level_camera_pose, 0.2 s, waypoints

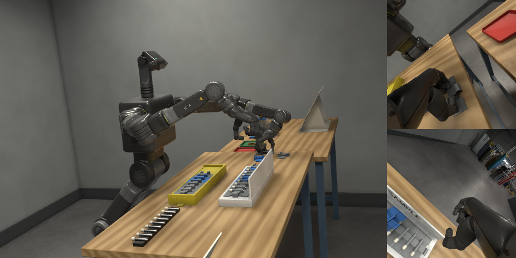R 167 349 1555, 0 100 0, 98 0 -19, 21, tips 17 22 106, 17 73 107, 6 44 74, -10 40 66, -22 39 60. L 316 580 2240, 0 100 0, 97 0 -23, 8, tips 17 -30 106, 18 -62 107, 6 -44 72, -10 -40 64, -21 -39 58. Base. Camera 580, -2 18 98, 99 11 0
R542587639500600500598500481021t500500500i500500500m500500500r500500500l500500500 L579645810500600500597500477008t500500500i500500500m500500500r500500500l500500500 B500500500

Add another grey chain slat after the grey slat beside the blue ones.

R542587639500600500598500481022m500501500r500500501 L578638809500600500598500481000t501494497i501508497m500500497r500500497l501500499
